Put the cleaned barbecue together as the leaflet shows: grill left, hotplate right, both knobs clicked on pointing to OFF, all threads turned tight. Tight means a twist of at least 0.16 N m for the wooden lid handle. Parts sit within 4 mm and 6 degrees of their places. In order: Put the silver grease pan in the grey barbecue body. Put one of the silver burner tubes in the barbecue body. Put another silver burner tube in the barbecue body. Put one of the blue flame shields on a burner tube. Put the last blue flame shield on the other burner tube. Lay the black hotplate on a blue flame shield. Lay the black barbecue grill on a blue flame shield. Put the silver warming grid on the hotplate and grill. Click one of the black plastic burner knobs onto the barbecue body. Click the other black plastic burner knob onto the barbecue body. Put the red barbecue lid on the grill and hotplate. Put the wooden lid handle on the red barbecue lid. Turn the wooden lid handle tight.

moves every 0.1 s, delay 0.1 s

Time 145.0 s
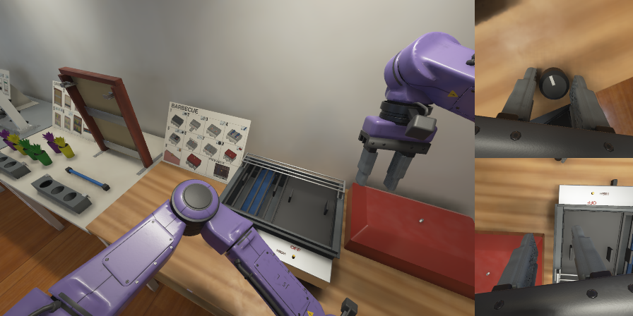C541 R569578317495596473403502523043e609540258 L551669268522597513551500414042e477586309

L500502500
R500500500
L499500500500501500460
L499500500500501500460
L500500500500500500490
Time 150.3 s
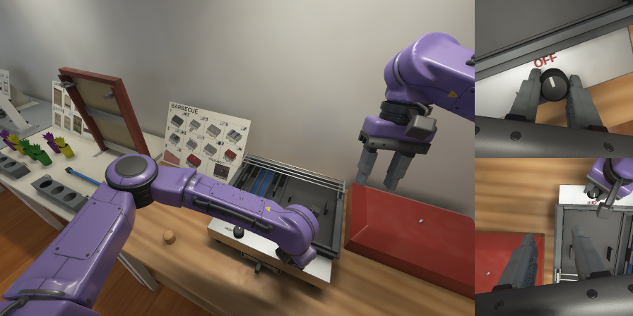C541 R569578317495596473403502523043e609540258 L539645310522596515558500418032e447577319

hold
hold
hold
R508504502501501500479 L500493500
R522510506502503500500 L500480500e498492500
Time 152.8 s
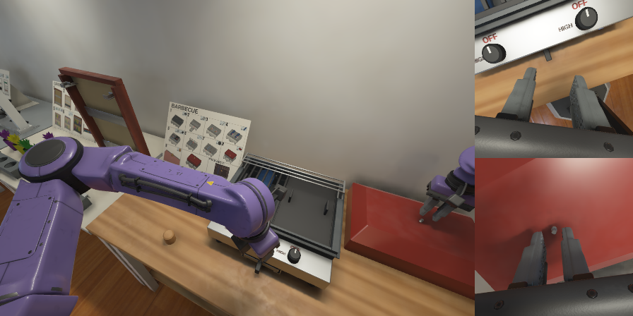C541 R649636338498600498422500563022e621575260 L514620305521597515558500418042e421563315

R500508501
hold
hold
hold
R500508501
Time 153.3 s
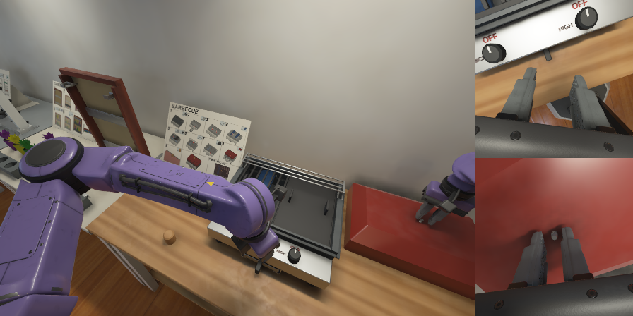C541 R649642338500600500424500565022e622578259 L514621305521597515558500418042e421563315

R500515501501499500500
R499516501
hold
R500503500
hold
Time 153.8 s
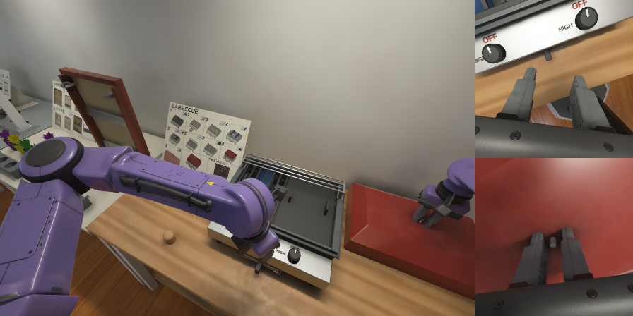C541 R649647339500600501423500564022e622580260 L514621305521597515558500418042e421563315

hold
R500500500500500500478
hold
hold
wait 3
R500483500
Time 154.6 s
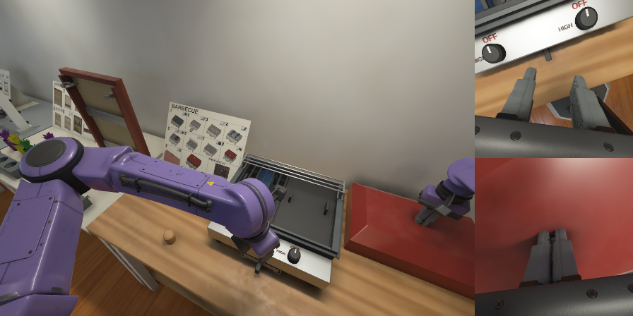C541 R649647339500600501423500564007e622580260 L514621305521597515558500418042e421563315

R500465500
R499443500
R497427500
R495422500e498474499
R492422501e496476503
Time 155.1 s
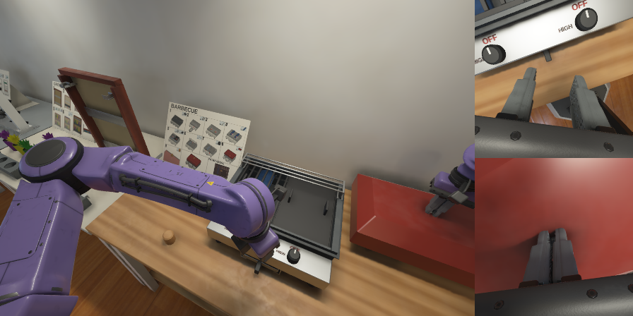C541 R649630338500600500423500564007e622574258 L514621305521597514558500418042e420563315

R485427503e494476503
R477430505
R465436507 L499500499
R455442508
R445452509
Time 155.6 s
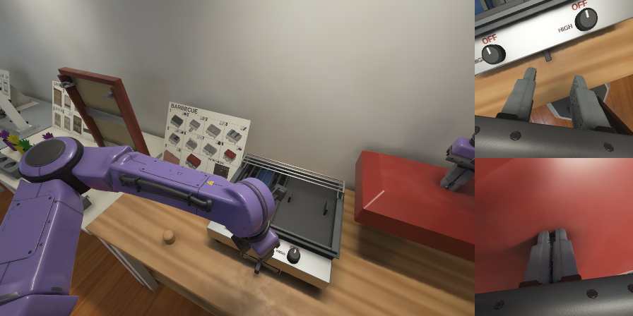C541 R640602340500600500423500564007e619563260 L514620305520597514558500418042e420563315

R439462511
R434473511500500501500e488485508
R432481512e487489510
R430487512e486492512
R429491512
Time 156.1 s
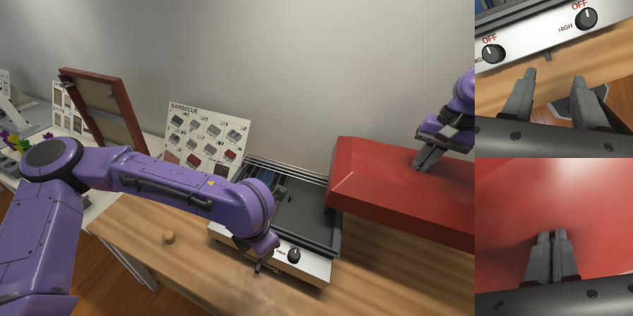C541 R615591345500600500424500564007e615555262 L514620305521597514558500418042e420563315

R429493512
R429494511
R429494511e475491519
R430495511e472493521
R430496511e469494522
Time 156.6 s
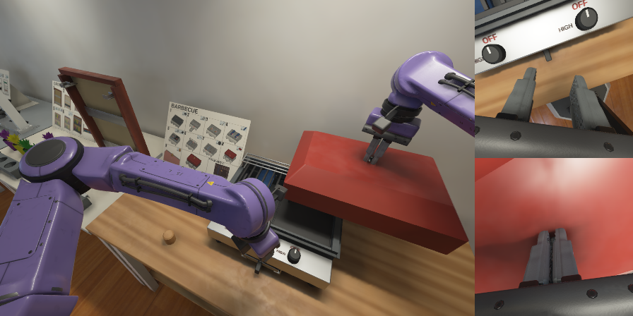C541 R586590350500600500424500565007e607551269 L514621305521597514558500418042e421563315

R430496512e464493522
R430497512e461494522
R430499511e459497522
R431503511
R435508510
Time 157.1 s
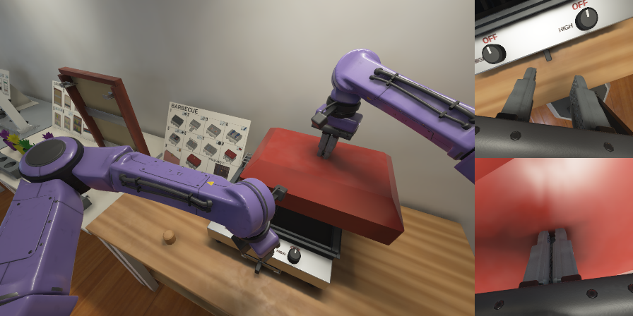C541 R556590355500600500424500564007e592549279 L514621305521597514558500418042e421563315

R449515508
R465519505
R482514502
hold
R500500499
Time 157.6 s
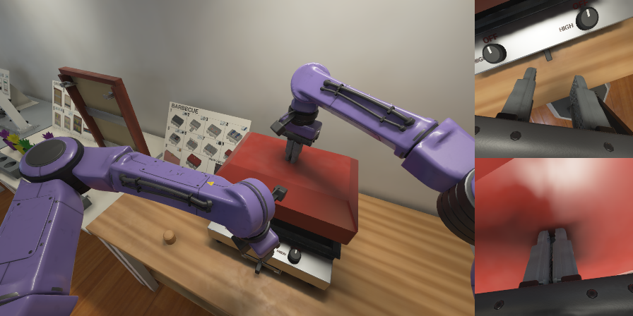C541 R539597358499600500423500564007e579551284 L514621305521597514558500418042e421563314

hold
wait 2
R500496499
hold
R500495498
hold
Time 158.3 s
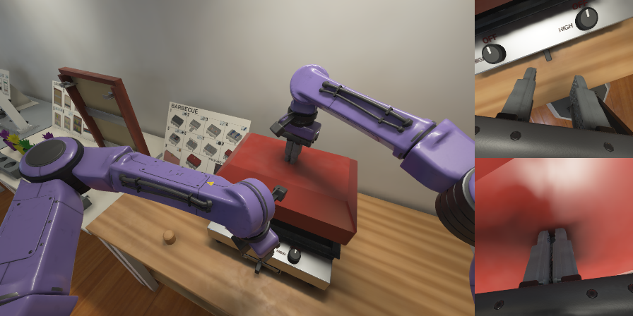C541 R539598358499600500423500564007e579551285 L514621305521597514558500418042e421563315

hold
hold
R499497498500501499500
R499498498
R499503498e501505502
R500509499
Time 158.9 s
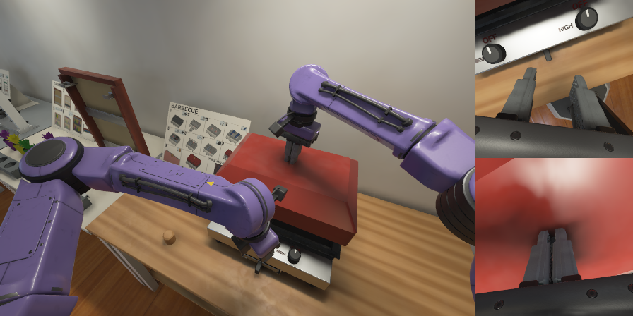C541 R538598358500600500424500565007e578551285 L514621305521597514558500418042e421563315

R500514499
R500515499
R499515498
R499514498
R500514498
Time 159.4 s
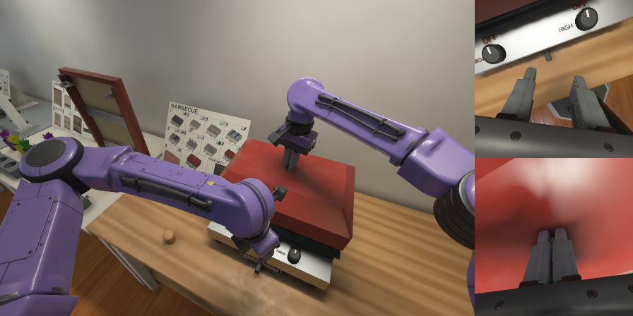C541 R538605358500600500424500565007e580554285 L514621305521597514558500418042e421563315

R500515499
R500515499
R500514499
R500508498
hold
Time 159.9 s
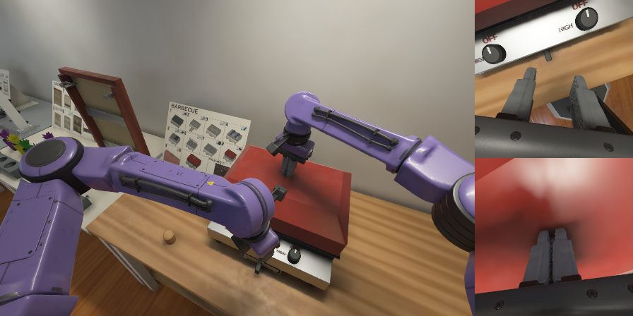C541 R538613358500600500424500565007e581557286 L514621305521597514558500418042e421563314

hold
hold
hold
R500501499500500500511
hold
hold
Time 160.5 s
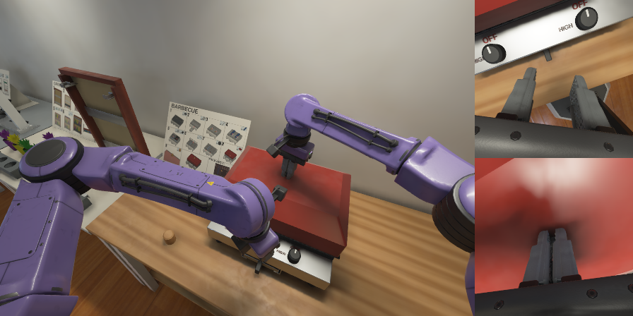C541 R539613358500600500424500565016e582557286 L514621305521597514558500418042e421563315

R500501500
R500498500 L499500501500498500506
R500485500e498497500 L492502504500488500500
R501469499e497491498 L483503508499476501500
R504452497e497483495 L477505510499467501500
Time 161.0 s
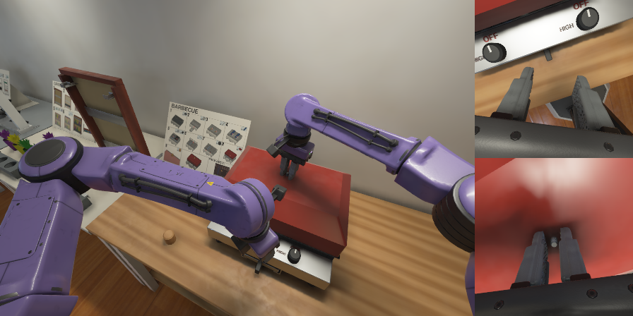C541 R539612358500600500424500565018e582557286 L513621305520597515561500420048e420563315

R510443493e499475492 L474505510499464502500
R522443486e511473486 L474505510499463502500
R534448480e524475479 L474505510498463501500
R546457473e536479474 L475505511498463501500
R553466469e543484469 L475506510498463501500
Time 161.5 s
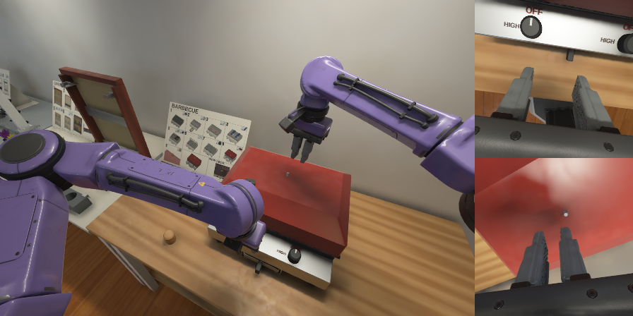C541 R545591355500600500424500565018e585548281 L503623310509597521592500460048e416557312

R557475466e546489466 L474505510498463501500
R559481464e546493463 L474505510498463501500
R561487464e545498462 L474505509498463500500
R560492464e542503461 L475506509498463500500
R554503468e538509464 L475506509498463500500
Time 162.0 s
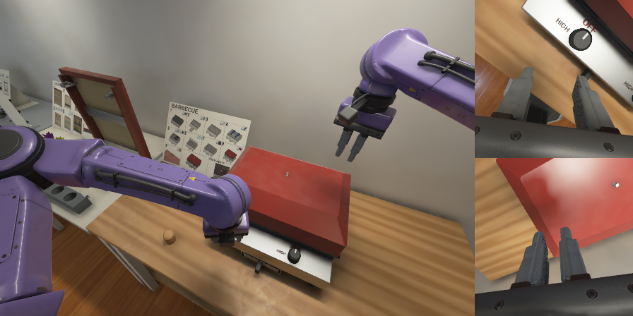C541 R568579341500600501424499565018e604543267 L492625314498598519599500514048e411554309

R544513473e531513471 L475506509498463500500
R528514483 L475505509498463499500
L475505509498463499500
L475505510499464499500e485498491
L475506509499464499500e486501492
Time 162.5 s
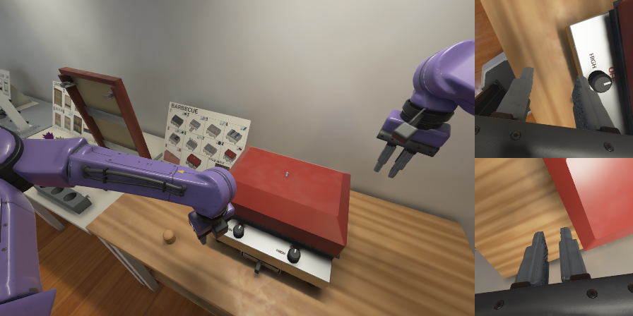C541 R585582331500600501424499565018e616547256 L481628318490599512577500563048e405552305

L476506509499464499500e486503492
L476506508499463499500
L477506509499463498500
L477506509499463498500
L477506509500463498500e484505489
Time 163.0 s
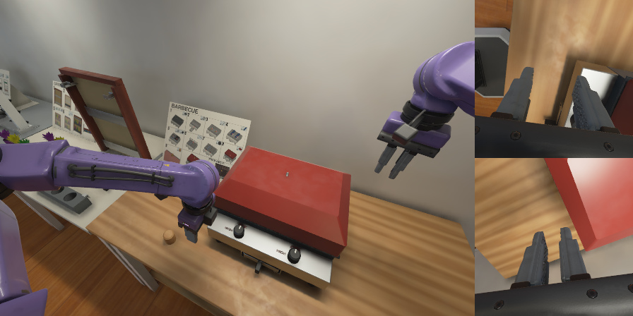C541 R585582331500600500424500565018e616547256 L471630322488599504533500594048e399552301

L477507509500463498500
L477507509500463498500
L477508509500464498500
L478509509501464498500
L478510509501464499500e485509489
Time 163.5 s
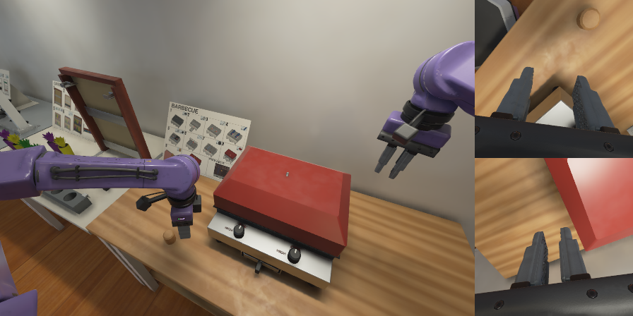C541 R585582331500600500424500565018e616547256 L461633326491600498479500598048e392554296

L479510509501463499500
L479511509501463499500
L479512509501463498500
L480513509502464499500
L481514508502463499500
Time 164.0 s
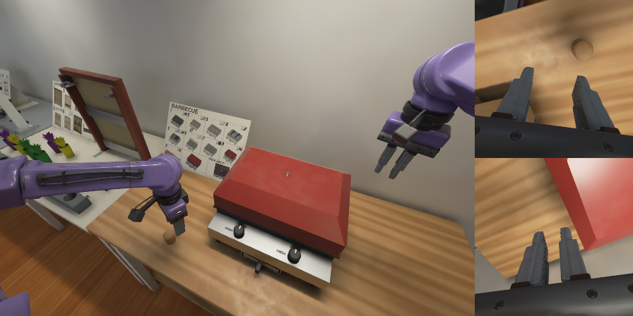C541 R585582331500600500424500565018e616547255 L452638329495600495432500573048e386558291

L481515508502463499500e489511490
L482517508502463499500e490513491
L483519508502464499500
L486521507502464500500
L488522506503464500500
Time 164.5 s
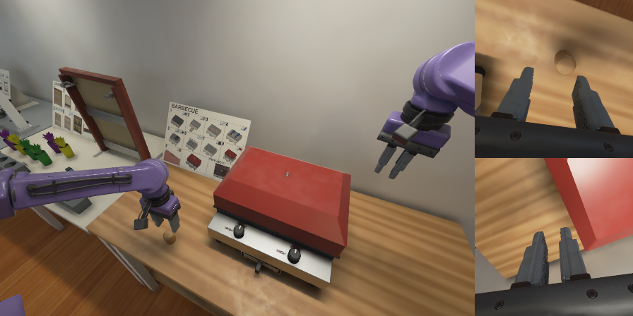C541 R585582331500600500424500565018e616547256 L445644333499600496405500532048e382562287

L491523504503463500500
L493524503503464500500e500506502
L495526502502471500500e502505505
L497527501501480500500e505504508
L499520501501489500500e505502507
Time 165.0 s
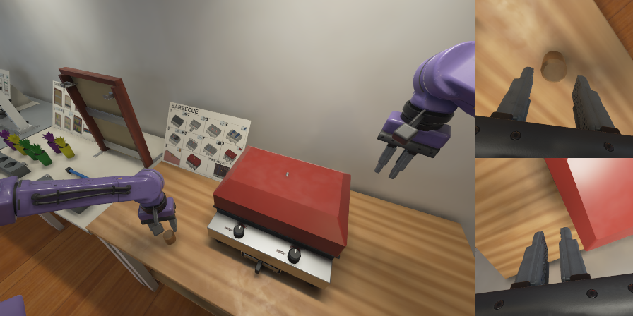C541 R585582331500600500424500565018e616547256 L440655335500600500403500475048e382564287

Le503501504
hold
L500500499
hold
hold
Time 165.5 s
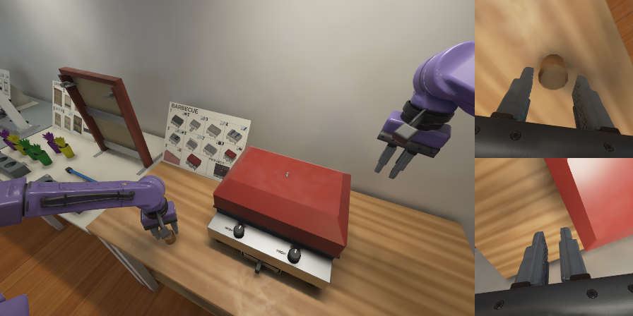C541 R585582331500600500424500565018e616547256 L440660335500600500406500466048e383565289

hold
hold
R501501501
hold
hold
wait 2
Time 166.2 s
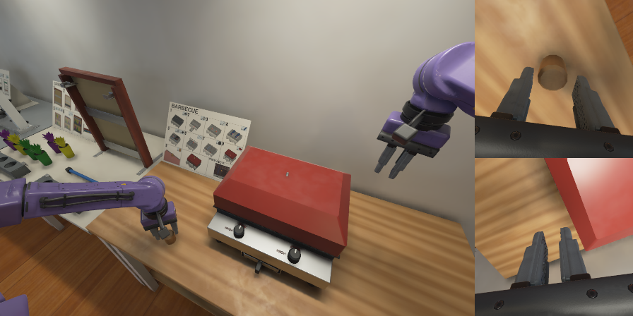C541 R585582331500600500424500565018e616547256 L440660335500600500406500466048e383565289

L500501501
L501504501499500500500
L501512501
L500520501
L500525501
L500524500
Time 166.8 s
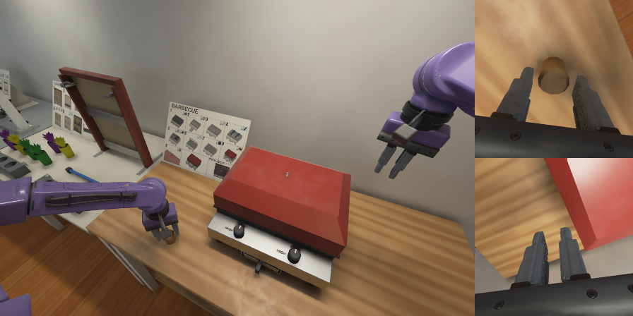C541 R585582331500600500424500565018e616547256 L440663336500600499406500466048e384565291

L500516500e505506507
Le501504502
L500502500
hold
hold
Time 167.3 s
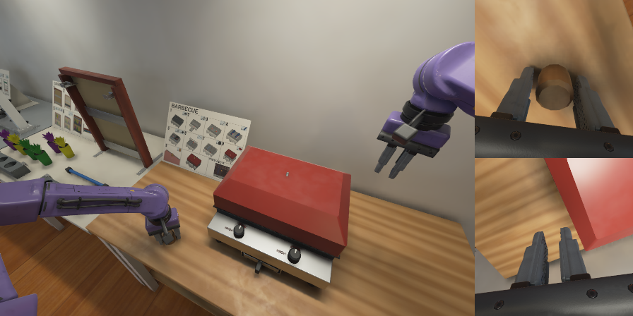C541 R585582331500600500424500565018e616547256 L440670336500600499406500466048e386566293

L500500500500500500460
L500500500500500500460
L500500500500500500460
L500500500500500500490
L500500500500500500490
L500500500500500500490
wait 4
